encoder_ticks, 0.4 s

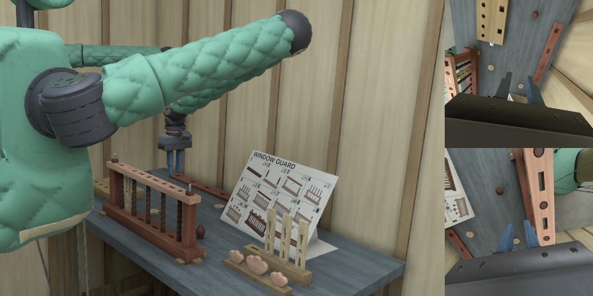R joints 112 14 -119 119 -82 60 7, 564 96 244, 0 0 -100, -100 0 0, 23. L joints 106 63 -102 95 97 -91 -59, 802 483 393, 0 0 -100, 100 0 0, 30. Torso joints 773. Base. Camera -320 -1099 666, 66 72 -22, 74 -67 5
3319,2212,693,3407,1116,2728,2132,23,3249,2760,893,3123,3149,1008,1382,30,773,0,0,2048

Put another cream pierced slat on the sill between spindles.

3332,2325,648,3440,1096,2731,2049,23,3249,2760,893,3122,3149,1008,1380,30,773,0,0,2048
